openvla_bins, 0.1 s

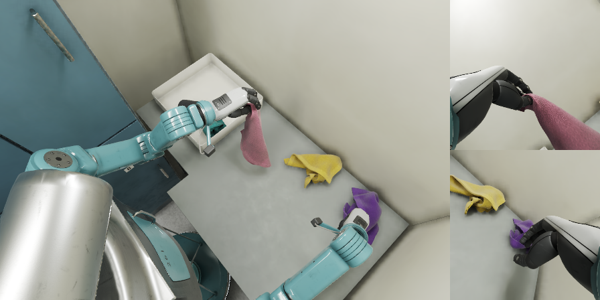R 372 231 789, 7 43 90, 77 -60 23, 29, tips 15 25 124, 21 69 125, 4 69 125. L 78 -118 703, 61 0 79, -60 66 46, 0, tips 16 -42 124, 23 -55 125, 3 -52 126. Base. Camera 1744, -7 -43 -90

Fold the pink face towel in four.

128 128 128 128 128 128 78 128 128 128 128 128 128 128 128 128 128 127 121 130 130 126 0 128 128 128 128 128 128 128 128 128 128 128 128
